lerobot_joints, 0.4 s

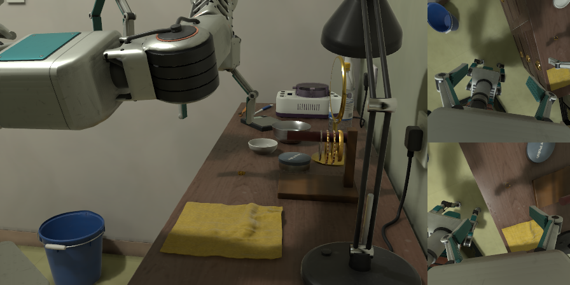R joints 110 58 -77 103 146 -134 66, 567 -371 143, 0 0 -100, 50 -87 0, 144. L joints 143 -3 -92 73 -94 120 -144, 489 -78 303, 0 0 -100, 0 -100 0, 144. Torso joints 173. Camera -82 -1108 397, 63 72 -30, 75 -66 -1
{"right_j1.pos": 109.9, "right_j2.pos": 58.1, "right_j3.pos": -77.3, "right_j4.pos": 102.9, "right_j5.pos": 146.3, "right_j6.pos": -134.3, "right_j7.pos": 65.9, "right_grip.pos": 100, "left_j1.pos": 142.5, "left_j2.pos": -2.9, "left_j3.pos": -92.1, "left_j4.pos": 72.6, "left_j5.pos": -93.8, "left_j6.pos": 120.1, "left_j7.pos": -143.8, "left_grip.pos": 100, "t1.pos": 173.4}

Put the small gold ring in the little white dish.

{"right_j1.pos": 105.3, "right_j2.pos": 54.8, "right_j3.pos": -75.4, "right_j4.pos": 96.2, "right_j5.pos": 140.3, "right_j6.pos": -132.5, "right_j7.pos": 60.2, "right_grip.pos": 73, "left_j1.pos": 142.5, "left_j2.pos": -2.9, "left_j3.pos": -92.1, "left_j4.pos": 72.5, "left_j5.pos": -93.8, "left_j6.pos": 120.1, "left_j7.pos": -143.8, "left_grip.pos": 100, "t1.pos": 173.3}
